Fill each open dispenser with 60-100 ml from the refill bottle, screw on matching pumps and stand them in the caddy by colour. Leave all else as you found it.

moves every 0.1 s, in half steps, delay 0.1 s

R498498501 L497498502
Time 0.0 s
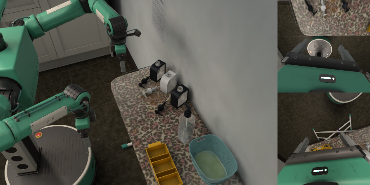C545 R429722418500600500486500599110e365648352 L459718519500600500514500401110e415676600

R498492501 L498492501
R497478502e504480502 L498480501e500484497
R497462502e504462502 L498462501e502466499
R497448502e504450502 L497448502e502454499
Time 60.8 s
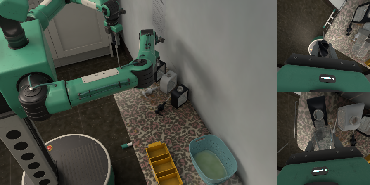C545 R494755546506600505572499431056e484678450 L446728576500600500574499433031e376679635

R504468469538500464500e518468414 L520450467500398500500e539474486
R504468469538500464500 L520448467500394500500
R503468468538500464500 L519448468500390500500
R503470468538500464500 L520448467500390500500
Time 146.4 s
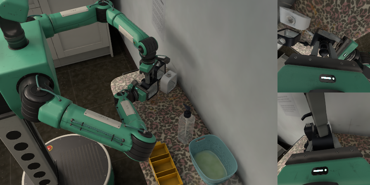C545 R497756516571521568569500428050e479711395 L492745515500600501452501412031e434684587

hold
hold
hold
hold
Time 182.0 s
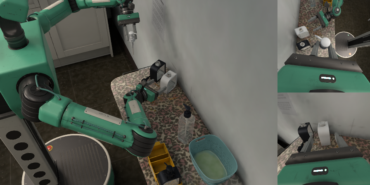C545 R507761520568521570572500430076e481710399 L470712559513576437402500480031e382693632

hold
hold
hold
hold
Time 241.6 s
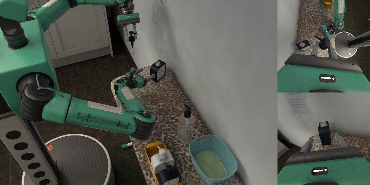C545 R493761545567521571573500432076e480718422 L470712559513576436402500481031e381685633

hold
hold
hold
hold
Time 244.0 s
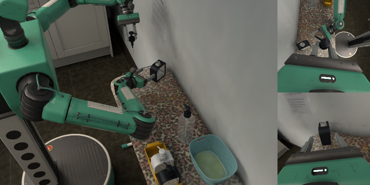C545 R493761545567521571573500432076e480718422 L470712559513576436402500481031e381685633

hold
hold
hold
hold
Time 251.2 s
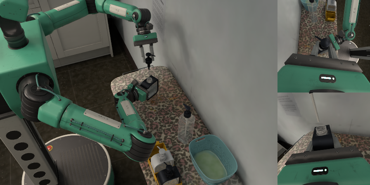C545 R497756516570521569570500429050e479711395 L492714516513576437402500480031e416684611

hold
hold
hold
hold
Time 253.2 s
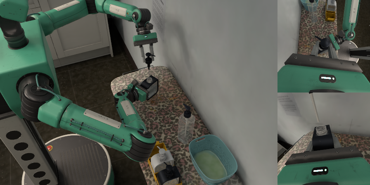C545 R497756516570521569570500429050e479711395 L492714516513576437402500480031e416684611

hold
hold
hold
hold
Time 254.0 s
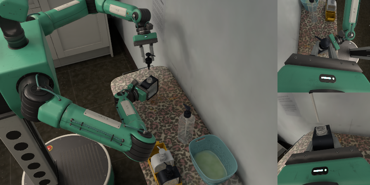C545 R497756516570521569570500429050e479711395 L492714516513576437402500480031e416684611

hold
hold
hold
hold
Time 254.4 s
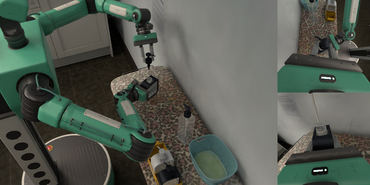C545 R497756516570521569570500429050e479711395 L492714516513577437402500480031e416684611

hold
hold
hold
hold
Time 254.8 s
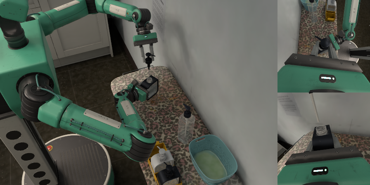C545 R497756516570521569570500429050e479711395 L492714516513577437402500480031e416684611

hold
hold
hold
hold
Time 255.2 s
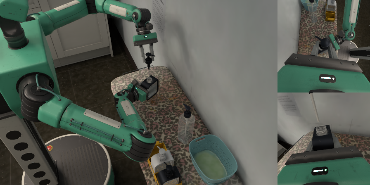C545 R497756516570521569570500429050e479711395 L492714516513577437402500480031e416684611

hold
hold
hold
hold
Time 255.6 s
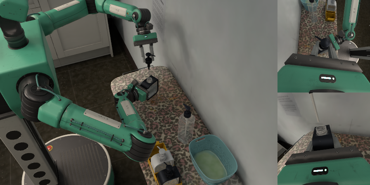C545 R497756516570521569570500429050e479711395 L492714516513577437402500480031e416684611

hold
hold
hold
hold
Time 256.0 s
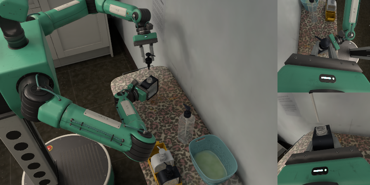C545 R497756516570521569570500429050e479711395 L492714516513577437402500480031e416684611

hold
hold
hold
hold
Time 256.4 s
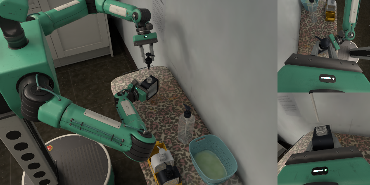C545 R497756516570521569570500429050e479711395 L492714516513577437402500480031e416684611

hold
L497512500
L497528500
L499556498
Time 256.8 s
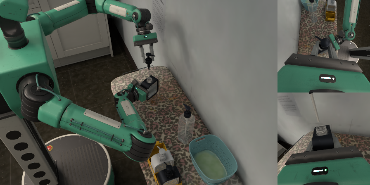C545 R497756516570521569570500429050e479711395 L492715516513577437402500480031e416685611

L500576497
L499588496
L498586497
L498566497
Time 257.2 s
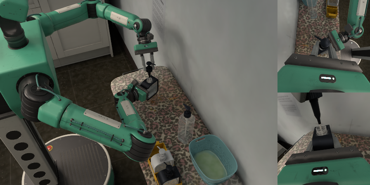C545 R497756516570521569570500429050e479711395 L492730515512576437402500480031e415692610

L499542498
L499518498
L497504500500498500500
hold
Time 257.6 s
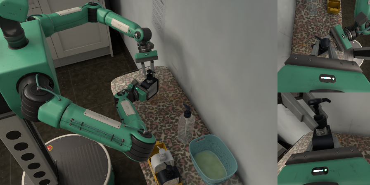C545 R497756516570521569570500429050e479711395 L492741515512577437402500480031e415697610

hold
hold
hold
hold
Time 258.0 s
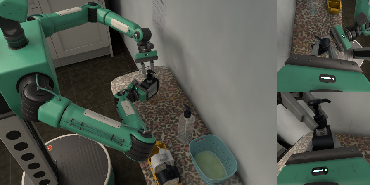C545 R497756516570521569570500429050e479711395 L492741515513577437402499480031e414697610

hold
hold
hold
hold
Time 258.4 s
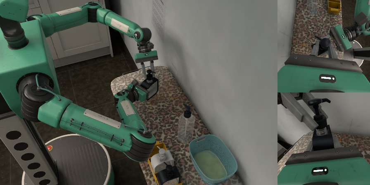C545 R497756516570521569570500429050e479711395 L492741515513577437402500480031e414697610

hold
hold
hold
hold
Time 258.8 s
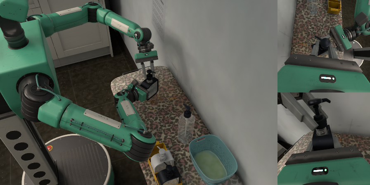C545 R497756516570521569570500429050e479711395 L492741515513577437402500480031e414697610

hold
hold
hold
hold
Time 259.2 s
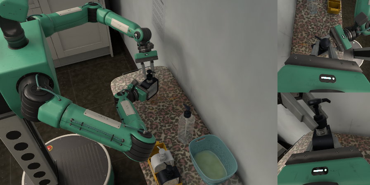C545 R497756516570521569570500429050e479711395 L492741515513577437402500480031e414697610

hold
hold
hold
hold
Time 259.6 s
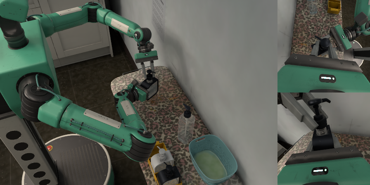C545 R497756516570521569570500429050e479711395 L492741515513577437402500480031e414697610

hold
hold
hold
hold
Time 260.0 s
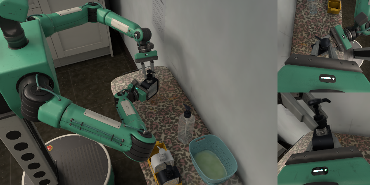C545 R497756516570521569570500429050e479711395 L492741515513577437402500480031e414697610

hold
hold
hold
hold
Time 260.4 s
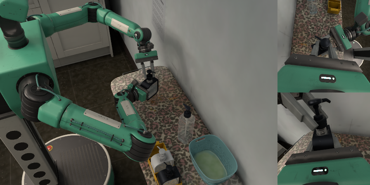C545 R497756516570521569570500429050e479711395 L492741515513577437402500480031e414697610

hold
hold
hold
hold
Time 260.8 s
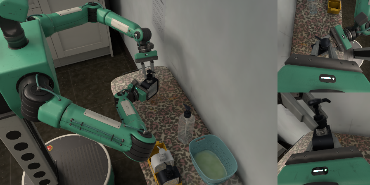C545 R497756516570521569570500429050e479711395 L492741515513577437402500480031e414697610

hold
hold
hold
hold
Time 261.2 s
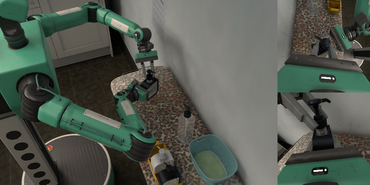C545 R497756516570521569570500429050e479711395 L492741515513577437402500480031e414697610

hold
hold
hold
hold
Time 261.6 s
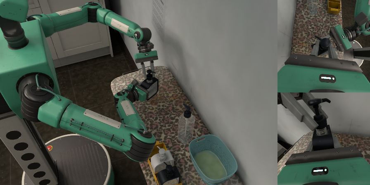C545 R497756516570521569570500429050e479711395 L492741515513577437402500480031e414697610

hold
hold
hold
hold
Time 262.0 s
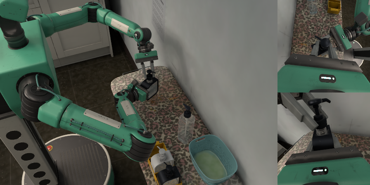C545 R497756516570521569570500429050e479711395 L492741515513577437402500480031e414697610

hold
hold
hold
hold
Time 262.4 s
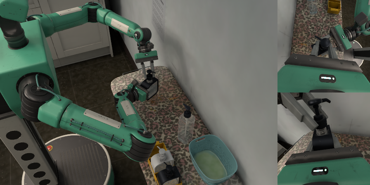C545 R497756516570521569570500429050e479711395 L492741515513577437402500480031e414697610

hold
hold
hold
hold
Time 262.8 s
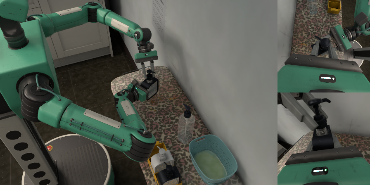C545 R497756516570521569570500429050e479711395 L492741515513577437402500480031e414697610

hold
hold
hold
hold
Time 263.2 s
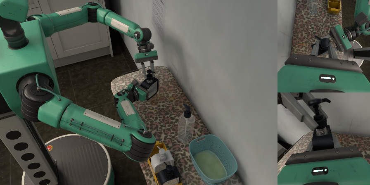C545 R497756516570521569570500429050e479711395 L492741515513577437402500480031e414697610

hold
hold
hold
hold
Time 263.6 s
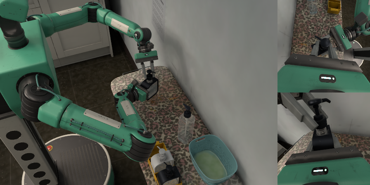C545 R497756516570521569570500429050e479711395 L492741515513577437402500480031e414697610

hold
hold
hold
hold
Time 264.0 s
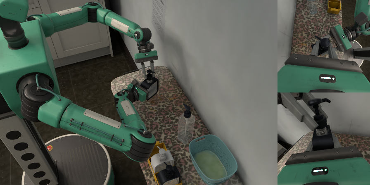C545 R497756516570521569570500429050e479711395 L492741515513577437402500480031e414697610

hold
hold
hold
hold
